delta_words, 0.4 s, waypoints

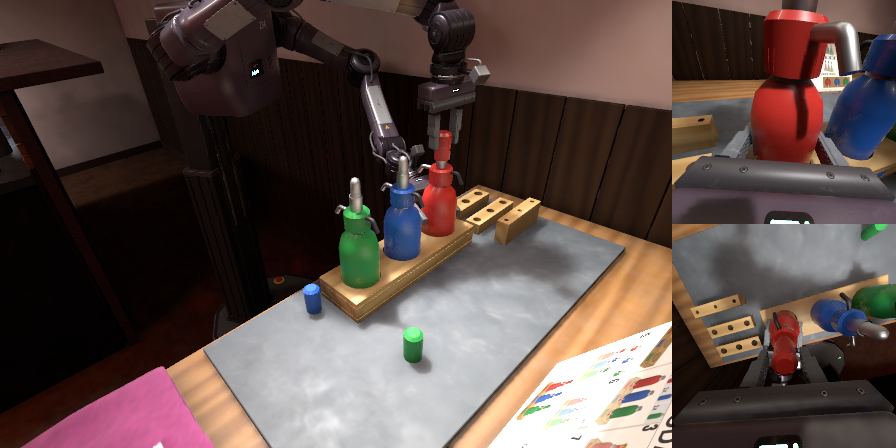R 203 303 785, 0 100 0, -87 0 -49, 44. L 203 483 780, 33 23 -92, -94 0 -34, 78. Base. Camera 585, -4 53 85, 100 8 0

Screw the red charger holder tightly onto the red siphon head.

R right 1 up 1 ccw 50 L up 1 tipaway 0 close 16 B500500500
